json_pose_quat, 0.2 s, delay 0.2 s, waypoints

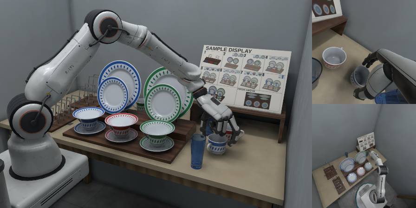R 575 -473 833, 0 -1 -100, -13 -99 1, 99, tips 21 6 177, 34 127 178, 9 127 178, -14 57 94, -31 55 85. Base. Camera -469 -672 1367, 85 40 -35, 43 -90 1
{"arm": {"position": [0.575, -0.473, 0.833], "rotation": [0.005, 0.998, -0.063, 0.001], "gripper": 0.099, "thumb": [0.021, 0.006, 0.177], "index": [0.034, 0.127, 0.178], "middle": [0.009, 0.127, 0.178], "ring": [-0.014, 0.057, 0.094], "little": [-0.031, 0.055, 0.085]}, "base": [0.000, 0.000, 0.000]}

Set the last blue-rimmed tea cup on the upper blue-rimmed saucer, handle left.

{"arm": {"position": [0.574, -0.473, 0.824], "rotation": [0.002, 0.998, -0.068, 0.000], "gripper": 0.067, "thumb": [0.021, 0.023, 0.177], "index": [0.034, 0.111, 0.178], "middle": [0.009, 0.109, 0.178], "little": [-0.030, 0.055, 0.085]}}
